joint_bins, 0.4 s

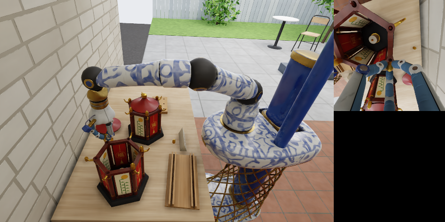R joints -31 60 -57 63 47 79 36, 648 51 232, 0 -1 -100, 58 -81 1, 12, tips 0 -13 147, 13 7 146, -12 8 147. Torso joints 592. Base. Camera 523 616 765, -16 -79 -60, -99 16 4

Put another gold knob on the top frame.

130 130 130 128 129 127 127 0 128 128 128 128 128 128 128 128 128 128 128 128 128
